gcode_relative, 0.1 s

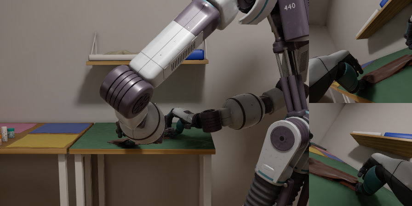R 553 -59 797, 71 -5 -70, 68 -18 71, 22, tips 21 37 153, 30 79 155, 6 80 154. L 580 177 796, 69 -19 -70, -71 5 -71, 22, tips 22 -37 153, 30 -79 154, 6 -80 155. Base. Camera -784 1398 1202, 69 -71 -14, -72 -70 -1

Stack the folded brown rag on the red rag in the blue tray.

T1 G91 G1 X-3.9 Y0.3 Z0.0 A0.0 B0.0 C0.0 S22.4
T1 M100 (thumb) 0.0 -1.1 0.0
T1 M100 (middle) 0.0 1.0 0.0
T2 G91 G1 X-3.8 Y1.7 Z0.3 A0.0 B0.0 C0.0 S21.8
T2 M100 (thumb) 0.1 1.2 0.0
T2 M100 (index) 0.0 -1.1 0.0
T2 M100 (middle) 0.0 -1.0 0.0
